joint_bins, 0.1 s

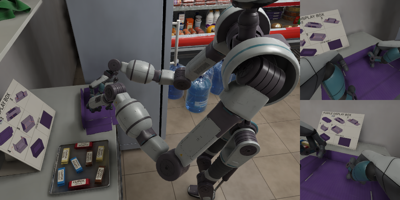R joints 37 14 -7 78 53 -68 -14, 776 -150 18, -6 45 -89, 92 37 12, 0, tips 50 99 103, 28 68 154, 8 43 95. L joints 40 16 -39 100 13 -78 63, 709 -28 61, 4 -35 -94, -97 -23 4, 33, tips 24 -22 137, 23 -96 140, 8 -54 93. Torso joints 556. Base. Camera 276 881 948, 12 -75 -65, -99 -15 -1

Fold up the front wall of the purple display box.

128 128 128 128 128 128 128 0 128 128 128 129 127 128 128 128 128 124 126 120 134 106 125 135 70 128 128 128 128 128 128 128 128 128 128 128 128 128
